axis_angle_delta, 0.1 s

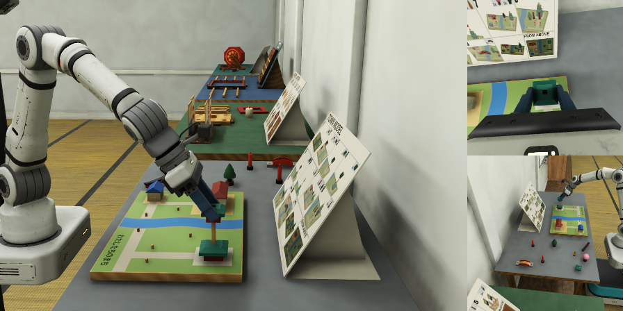R 603 -313 128, 58 1 -82, 0 -100 -1, 46. Base. Camera 673 -1194 495, -3 96 -28, 100 3 0

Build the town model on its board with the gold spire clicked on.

position: 0.0 0.0 -0.8; gripper: 3.6
